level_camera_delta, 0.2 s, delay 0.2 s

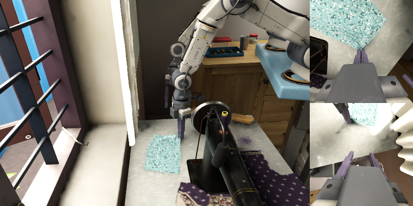R 59 509 844, -10 94 -32, -96 0 30, 50. L 80 561 704, 0 100 0, -41 0 91, 1. Camera 1349, -2 50 86, 100 4 0

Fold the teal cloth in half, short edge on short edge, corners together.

R500500500 L539497516500530500499
